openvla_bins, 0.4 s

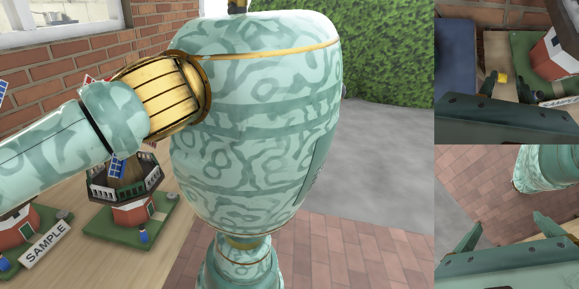R 140 71 1037, 1 86 51, -53 43 -73, 110. L -640 320 608, -55 44 71, 56 -43 70, 42. Base. Camera 1402, -1 -86 -51

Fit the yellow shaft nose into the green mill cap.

128 128 128 128 128 128 255 120 154 147 116 139 117 97 128 128 128
